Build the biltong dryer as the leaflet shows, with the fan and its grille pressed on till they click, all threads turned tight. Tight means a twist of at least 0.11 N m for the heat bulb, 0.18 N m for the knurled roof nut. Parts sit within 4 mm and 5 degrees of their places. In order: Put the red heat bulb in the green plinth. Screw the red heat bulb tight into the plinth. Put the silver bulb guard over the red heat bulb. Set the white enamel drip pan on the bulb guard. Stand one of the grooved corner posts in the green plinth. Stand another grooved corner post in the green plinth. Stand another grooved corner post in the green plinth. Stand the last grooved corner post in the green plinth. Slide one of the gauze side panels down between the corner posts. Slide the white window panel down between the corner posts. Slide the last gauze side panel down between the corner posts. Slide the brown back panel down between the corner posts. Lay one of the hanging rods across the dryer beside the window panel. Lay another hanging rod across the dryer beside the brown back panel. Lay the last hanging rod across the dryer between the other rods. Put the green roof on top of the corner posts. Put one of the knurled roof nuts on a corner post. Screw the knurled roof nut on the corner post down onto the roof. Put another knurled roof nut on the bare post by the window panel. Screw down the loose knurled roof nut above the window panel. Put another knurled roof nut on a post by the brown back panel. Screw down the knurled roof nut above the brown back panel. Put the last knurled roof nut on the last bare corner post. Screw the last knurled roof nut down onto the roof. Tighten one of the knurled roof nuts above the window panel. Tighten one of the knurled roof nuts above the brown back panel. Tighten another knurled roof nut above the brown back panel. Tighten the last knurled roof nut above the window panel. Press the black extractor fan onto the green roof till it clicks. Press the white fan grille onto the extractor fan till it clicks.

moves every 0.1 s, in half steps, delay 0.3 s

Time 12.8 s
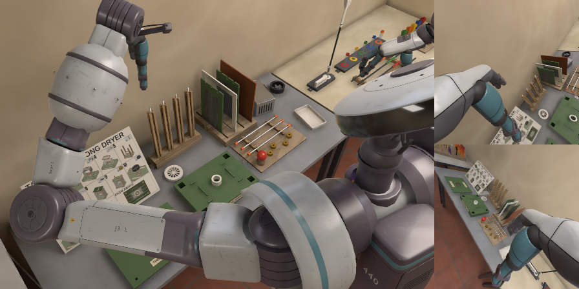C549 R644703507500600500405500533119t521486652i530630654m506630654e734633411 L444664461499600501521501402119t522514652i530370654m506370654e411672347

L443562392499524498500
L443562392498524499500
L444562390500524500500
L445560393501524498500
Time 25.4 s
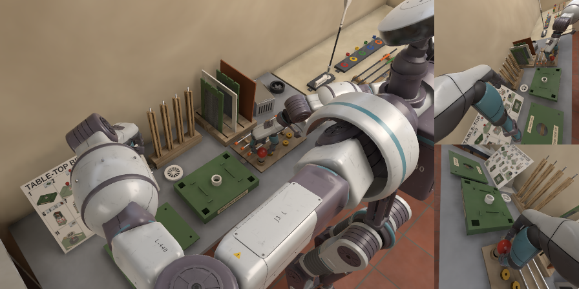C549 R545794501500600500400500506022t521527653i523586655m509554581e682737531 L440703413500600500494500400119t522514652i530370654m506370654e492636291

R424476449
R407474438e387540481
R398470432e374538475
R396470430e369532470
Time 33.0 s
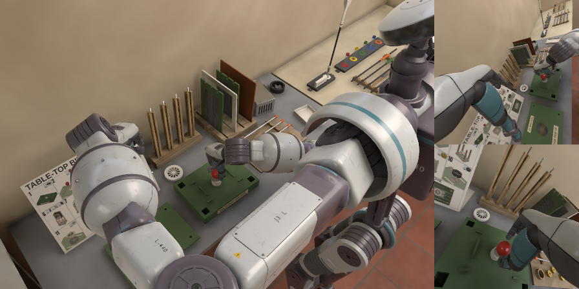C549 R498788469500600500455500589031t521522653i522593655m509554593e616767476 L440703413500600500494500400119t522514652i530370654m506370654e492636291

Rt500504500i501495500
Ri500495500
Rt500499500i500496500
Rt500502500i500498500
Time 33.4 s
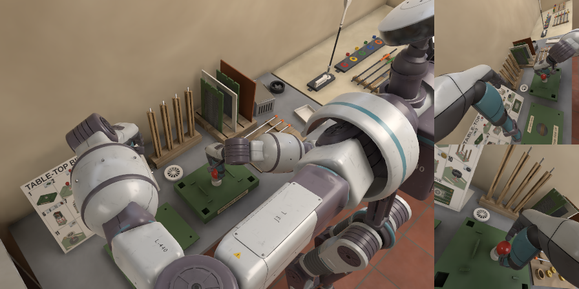C549 R498788469500600500455500589023t521527653i523587655m509554593e616767476 L440703413500600500494500400119t522514652i530370654m506370654e492636291

Rt501507499i501494499m500500497
Rt501512498i502490498m500499496
hold
Rt501513498i502488497m500500496
Rm500500496
Rm500500496
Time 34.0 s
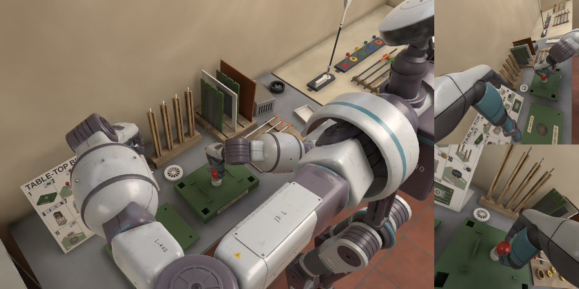C549 R498788469500600500455500589020t522529653i523584655m509554590e616767476 L440703413500600500494500400119t522514652i530370654m506370654e492636291

Ri501488497m500500496
hold
Rm500500496
hold
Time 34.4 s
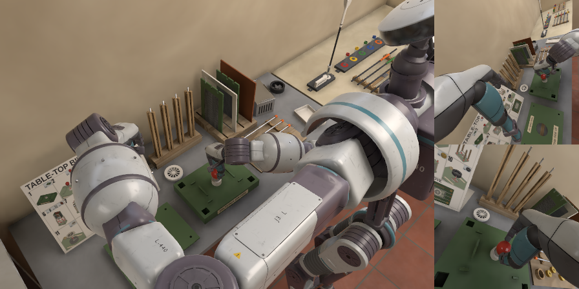C549 R498788469500600500455500589019t522530653i523584655m509554585e616767476 L440703413500600500494500400119t522514652i530370654m506370654e492636291

Rm500501497
hold
hold
hold
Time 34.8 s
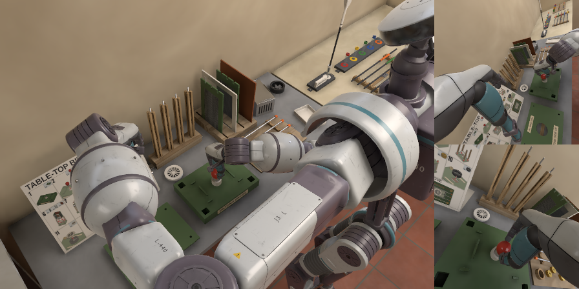C549 R498788469500600500455500589019t521530653i523584655m509554581e616767476 L440703413500600500494500400119t522514652i530370654m506370654e492636291

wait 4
Rt501506499i501494499m500500502
Rt500496500i500504500m500500503
Rt497496500i502505500m500500504
Rt490498500i510502500
Rt482504500i517496500m500500503
Rt480510500i520490500
Rt486511500i513489500m500500502
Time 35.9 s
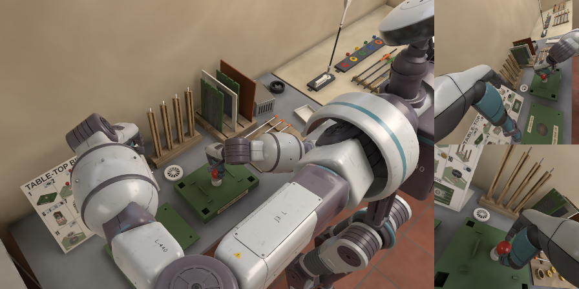C549 R498788469500600500455500589024t521527653i523587655m509555582e616767476 L440703413500600500494500400119t522514652i530370654m506370654e492636291

Rt497512500i503489499
Rt507513500i495488498m500500502
Rt511513500i492487497
Rt512508500i494492497
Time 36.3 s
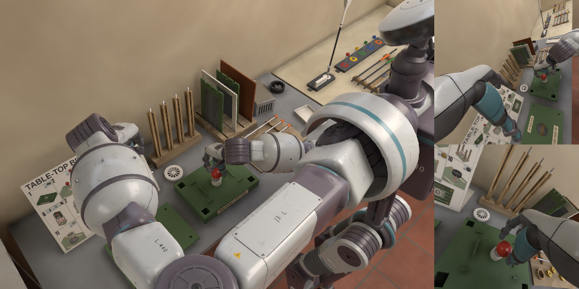C549 R498788469500600500455500589014t499533654i545580655m509555585e616767476 L440703413500600500494500400119t522514652i530370654m506370654e492636291

R499500502t512507500i493492497
Rt513507500i492493497
Rt514508499i492493497
Rt515509498i491493497m500500501
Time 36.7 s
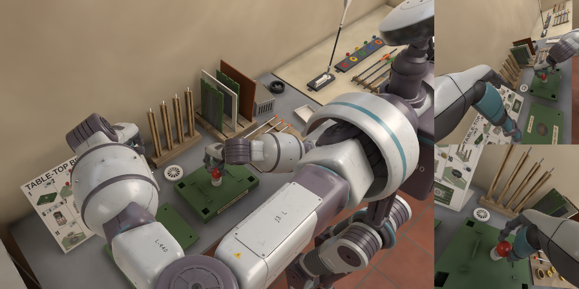C549 R498788469500600500455500589006t501538654i543574655m509555587e616767476 L440703413500600500494500400119t522514652i530370654m506370654e492636291

Rt516510497i491493496
Rt515512497i490491497
Rt514513497i492490497
Rt511514497i494489497
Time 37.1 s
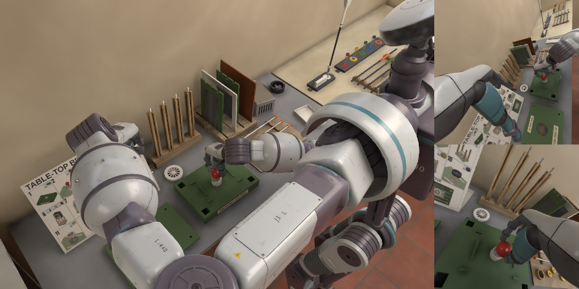C549 R498788470500600500455500589014t508532654i536579655m509555587e616767476 L440703413500600500494500400119t522514652i530370654m506370654e492636291

Rt504500499i496502499
Rt502497499i499505499
Rt500497499i501505500
Rt494498500i507502500
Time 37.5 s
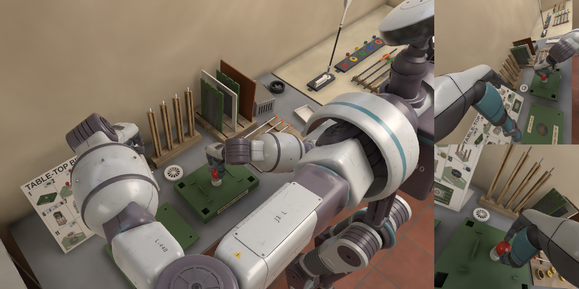C549 R498788470500600500455500589020t520529654i524583655m509555588e617767476 L440703413500600500494500400119t522514652i530370654m506370654e492636291

R500502500t485503500i514497500
Rt479508500i519492500
Rt482511499i516490500
Rt492511500i507490500
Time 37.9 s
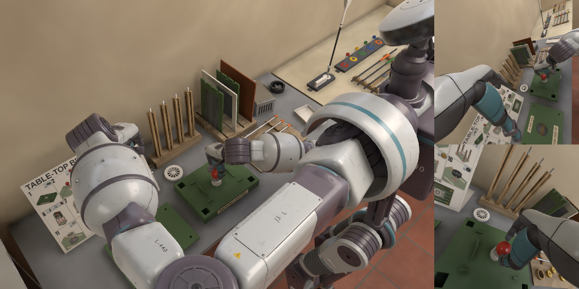C549 R498788469500600500455500589026t520526653i525588655m509555588e616767476 L440703413500600500494500400119t522514652i530370654m506370654e492636291

Rt503513500i498488498
Rt510514500i493487497
Rt512509501i493491498
Rt512507501i494492498
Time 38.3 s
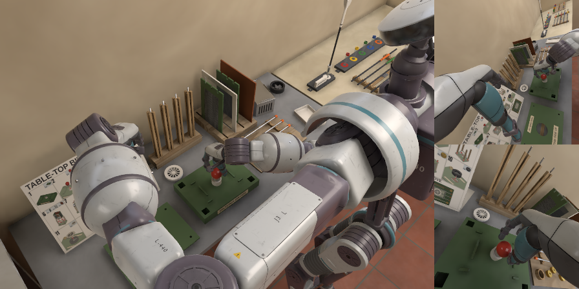C549 R498788469500600500455500589011t498535653i545578655m509555588e616767476 L440703413500600500494500400119t522514652i530370654m506370654e492636291

Rt513507500i493493497
Rt514507499i493493497
Rt515508498i491493496
Rt516509497i491493496
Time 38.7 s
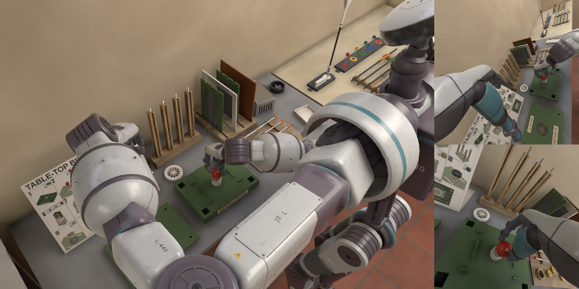C549 R498788469500600500455500589007t501538654i542575655m509555588e616767476 L440703413500600500494500400119t522514652i530370654m506370654e492636291

Rt516510497i490492496
Rt515512497i491490497
Rt513514497i493489497
Rt506501499i495501500
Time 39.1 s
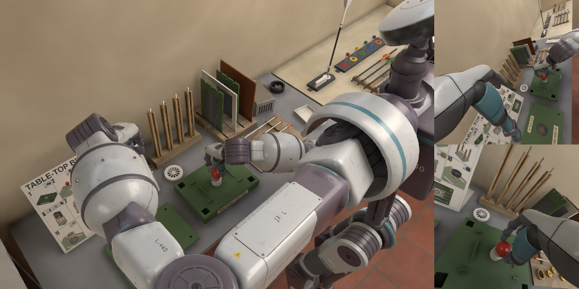C549 R498788470500600500455500589015t509532654i534580655m509555588e616767476 L440703413500600500494500400119t522514652i530370654m506370654e492636292

Rt503498499i499503500
Rt501496499i500505500
Rt497498500i503503500
Rt489501500i511500500
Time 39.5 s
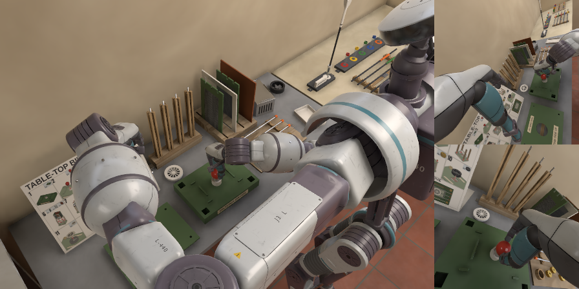C549 R498788470500600500455500589021t520528654i523584655m509555588e617767476 L440703413500600500494500400119t522514652i530370654m506370654e492636291

Rt481506500i518494500
Rt480511500i519490500
Rt488511500i512490500
Rt499512500i501489499
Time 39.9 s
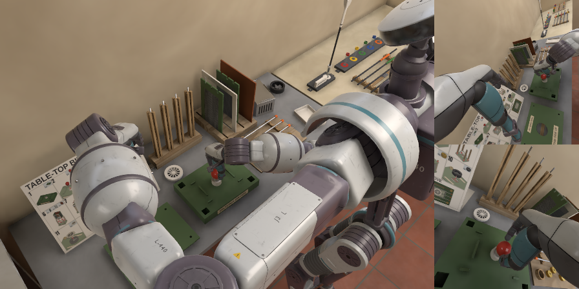C549 R498788469500600500455500589025t517526653i527588655m509555588e616767476 L440703413500600500494500400119t522514652i530370654m506370654e492636291

Rt508514500i494487498
Rt511513500i492487497
Rt512508500i494492497
Rt512507500i493493497
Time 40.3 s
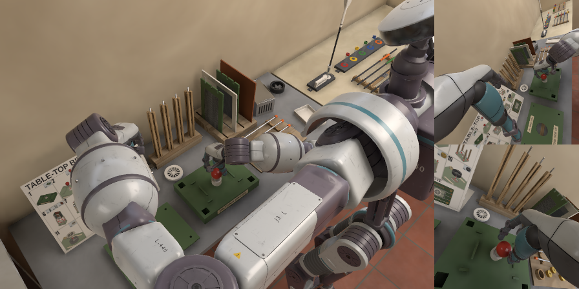C549 R498788469500600500455500589008t499537653i545576655m509555588e616767476 L440703413500600500494500400119t522514652i530370654m506370654e492636291

Rt514507500i493493497
Rt515507499i492493497
Rt516508498i491493496
Rt517510497i490493496
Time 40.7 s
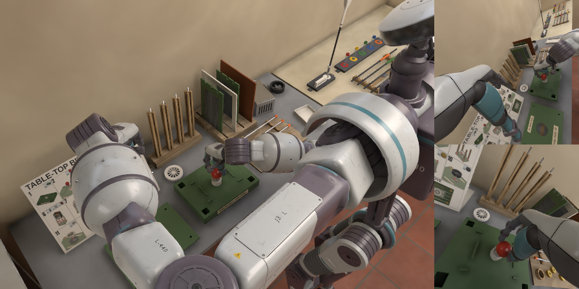C549 R498788469500600500455500589007t502537654i541575655m509555588e616767476 L440703413500600500494500400119t522514652i530370654m506370654e492636291

Rt515511497i490491496
Rt514513497i492490497
Rt511514497
Rt504499499i497503500
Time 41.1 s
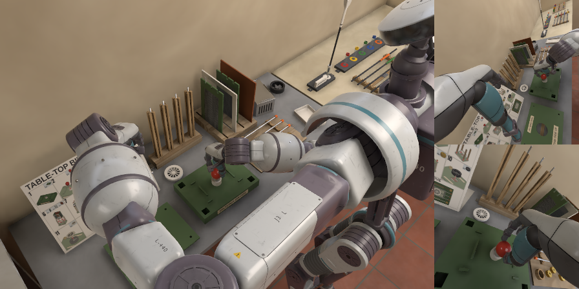C549 R498788470500600500455500589017t511531654i533581655m509555588e616767476 L440703413500600500494500400119t522514652i530370654m506370654e492636292

Rt501496499i499505500
Rt499496500i501505500
R498502499t492499500i508502500
R500502500t484504500i516497500
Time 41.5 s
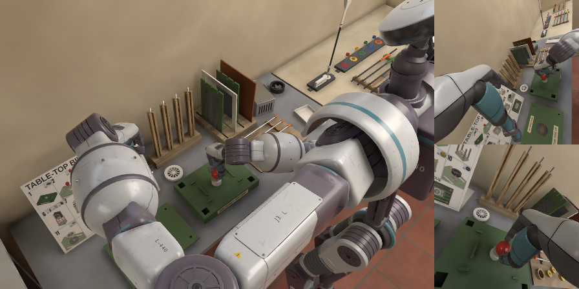C549 R498788470500600500455500589021t521529654i523584655m509555588e617767476 L440703413500600500494500400119t522514652i530370654m506370654e492636291

Rt480510500i520491500
Rt484512500i514489500
Rt494512500i505489499
Rt505513500i496488498
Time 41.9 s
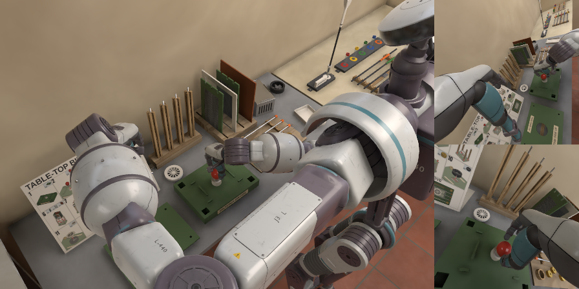C549 R497788469500600500455500589026t516525653i528588655m509555588e616767476 L440703413500600500494500400119t522514652i530370654m506370654e492636291

Rt511513500i493487497
Rt512509501i494491498
Rt512507500i494493498
Rt513507499i493493497
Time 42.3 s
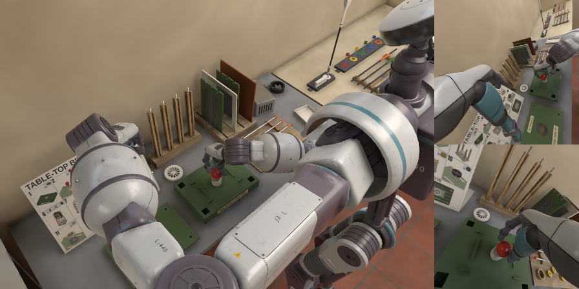C549 R498788469500600500455500589006t499538653i544574654m509555588e616767476 L440703413500600500494500400119t522514652i530370654m506370654e492636291

Rt514507499i492494497
Rt515508498i491494496
Rt516509498i490493497
Rt516511497i490492497
